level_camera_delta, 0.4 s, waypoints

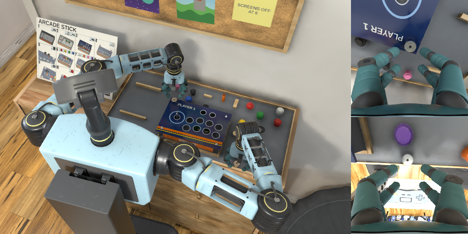R 228 1160 629, 0 100 0, 95 0 -30, 39, tips 19 -28 131, 19 27 131, -19 27 131, -19 -27 131. L -20 1108 951, 0 100 0, -100 0 4, 34, tips 19 25 131, 19 -25 131, -19 -25 131, -19 25 131. Base. Camera 1227, -1 81 59, 100 1 0

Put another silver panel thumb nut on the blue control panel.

R498512502500500500501t500500499i500500500m500500500r500500500 L500500500500500500501t500500500i500500500m500500500r500500500 B500500500
